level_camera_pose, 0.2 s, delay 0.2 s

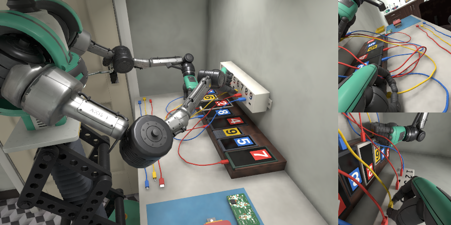R 228 400 795, 78 57 24, -26 -4 96, 2, tips 17 36 124, 16 60 126, 7 45 63, -10 43 56, -22 42 51. L 54 539 949, -18 96 -23, -34 16 93, 0, tips 17 -39 107, 20 -52 109, 7 -45 63, -11 -43 56, -22 -42 51. Base. Camera 1418, -3 52 85, 100 6 0
R557600449578557524474496596002t500500500i500500500m500500500r500500500l500500500 L514635487482596477466516593000t500500500i500500500m500500500r500500500l500500500 B500500500

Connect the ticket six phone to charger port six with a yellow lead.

R559601449579557524474496597000t502534483i507465481 L515634488483596477466516593000t502486493i501512490
